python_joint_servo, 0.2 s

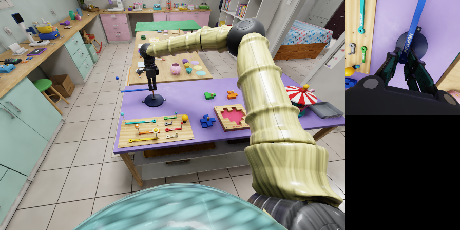R joints 110 23 57 77 -65 -71 -39, 889 -103 152, -1 0 -100, 99 -13 -1, 20. Torso joints 597. Base. Camera 127 -23 677, 66 -19 -73, -28 -96 0
arm.servo_j([1.920, 0.406, 0.987, 1.345, -1.134, -1.243, -0.673])
arm.gripper.move(0.020)
torso.move(0.597)
base.move(0.000, 0.000, 0.000)

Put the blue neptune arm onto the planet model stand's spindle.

arm.servo_j([1.903, 0.364, 0.996, 1.225, -1.110, -1.278, -0.741])
arm.gripper.move(0.000)
